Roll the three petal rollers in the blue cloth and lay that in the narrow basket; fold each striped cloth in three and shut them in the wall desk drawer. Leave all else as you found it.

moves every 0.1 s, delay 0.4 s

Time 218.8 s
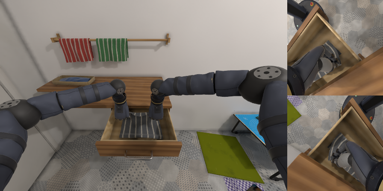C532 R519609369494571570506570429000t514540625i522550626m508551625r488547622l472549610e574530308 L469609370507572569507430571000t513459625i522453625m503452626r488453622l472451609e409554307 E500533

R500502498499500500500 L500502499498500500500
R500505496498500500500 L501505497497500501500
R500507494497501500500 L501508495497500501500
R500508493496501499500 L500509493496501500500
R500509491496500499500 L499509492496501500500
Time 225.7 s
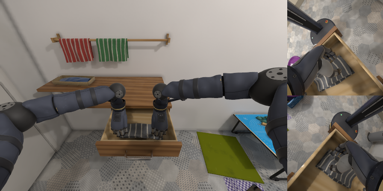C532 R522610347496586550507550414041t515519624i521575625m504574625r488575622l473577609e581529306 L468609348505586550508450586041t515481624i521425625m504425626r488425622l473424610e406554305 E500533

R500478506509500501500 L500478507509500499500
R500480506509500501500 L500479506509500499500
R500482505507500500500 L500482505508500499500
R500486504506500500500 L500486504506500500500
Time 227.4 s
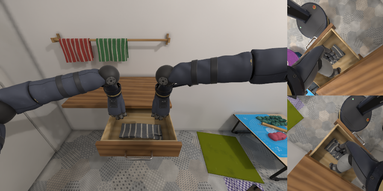C532 R522584357495563577504577437034t515523624i521572625m504573625r488573622l473575609e584514297 L468584358509563577507422563034t515477624i521428625m504428625r488427622l473425610e401543301 E500533

R494487528516503501500e487494500 L495487533517503497500
R494489529517502500500e485495501 L495489534517503497500
R494489529517502500500e485497503 L495489534516502498500
R494490527515502500500e486500504 L495490532515502498500
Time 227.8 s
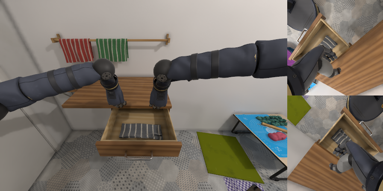C532 R520575366497545589502589455035t515522624i521572625m504572625r488573622l473575609e582511296 L467575369512546588506411546035t515478624i521428625m504428625r488427622l473425610e399541300 E500533

R496491525513501500500e488502504 L496492528514502498500
R497494519510501500500e492504505 L496495522511502498500
R497495513508501500500e496506506 L498495516508501498500
R499498506 L499497508504501499500
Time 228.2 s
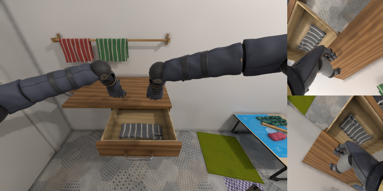C532 R518569379501523597500597477036t515521624i521573625m504572625r488573622l473575609e576509297 L465569384517523596504403523035t515479624i521428625m504428625r488427622l473425610e398543299 E500533

R500499502
hold
hold
hold
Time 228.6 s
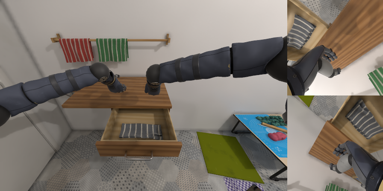C532 R516566387502509600500600491036t515521624i521573625m504572625r488573622l473575609e572511299 L464566393520509598501400508035t515479624i521428625m504428625r488427622l473425610e398546299 E500533

B500500506
B501500517
B502500530
R498500500 L498500500 B502500541
R498500500 L498500500 B503500551
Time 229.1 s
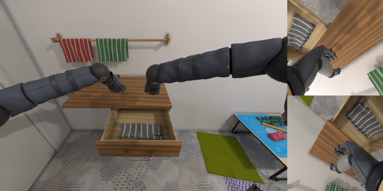C532 R516566387502509600500600491036t515521624i521573625m504572625r488573622l473575609e572511299 L464566393520508598502400508035t515479624i521428625m504428625r488427622l473425610e397546299 E500533

L498500499 B504500560
R498500500 B504500567
R498500500 B504500572
L499499499 B504500576
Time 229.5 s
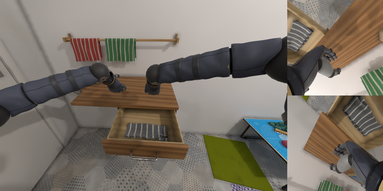C532 R516566387502509600500600491036t515521624i521573625m504572625r488573622l473575609e570511301 L463566393520509598502400508035t515479624i521428625m504428625r488427622l473425610e395546297 E500533

L499499499500499500500 B504500578
B504500578
B505500576
B505500573
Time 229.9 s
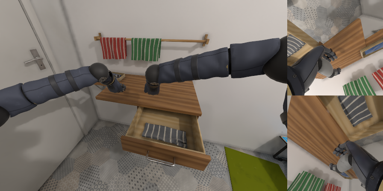C532 R516566387502509600500600491036t515521624i521573625m504572625r488573622l473575609e571511299 L463566393520509598502400508035t515479624i521428625m504428625r488427622l473425610e397546299 E500533

B504500567
B503500559
L501499499 B503500550
B502500539
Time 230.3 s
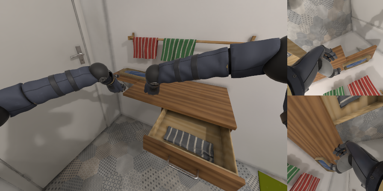C532 R516566387502509600500600491036t515521624i521573625m504572625r488573622l473575609e569511301 L463566393519509598501400508035t515479624i521428625m504428625r488427622l473425610e395546296 E500533

R502500500 L502500500 B502500528
L502500500 B501500516
R503500500 L503500500500501500500 B503500506
B511500500
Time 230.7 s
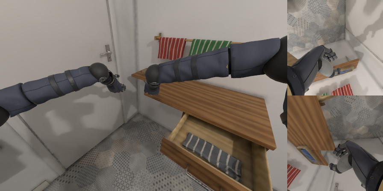C532 R516566387502509600500600491036t515521624i521573625m504572625r488573622l473575609e570511300 L463566393519508598501400508035t515479624i521428625m504428625r488427622l473425610e396546298 E500533

L501500501 B525500498
B540500499
B551500500
B557500500
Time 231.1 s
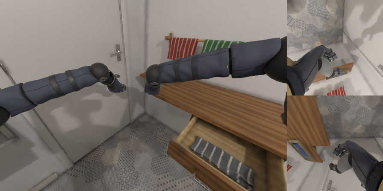C532 R516566387502509600500600491036t515521624i521573625m504572625r488573622l473575609e572511299 L463566393520508598501400508035t515479624i521428625m504428625r488427622l473425610e397546299 E500533

B558500500
B555500500
B549500500
B538500500
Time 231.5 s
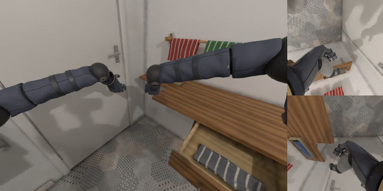C532 R516566387502509600500600491036t515521624i521573625m504572625r488573622l473575609e572511299 L463566393520509598501400508035t515479624i521428625m504428625r488427622l473425610e397546299 E500533

B524500500
B510500499
B502500492
B501500479
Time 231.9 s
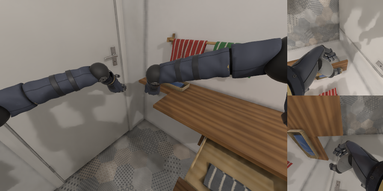C533 R516567387502509600500600491036t515521624i521573625m504572625r488573622l473575609e572511300 L464566393520509598501400509035t515479624i521428625m504428625r488427622l473425610e397546300 E500533

R502500500 L502500500 B502500465
B504500454
L503500501 B505500444
R501499499 B505500435
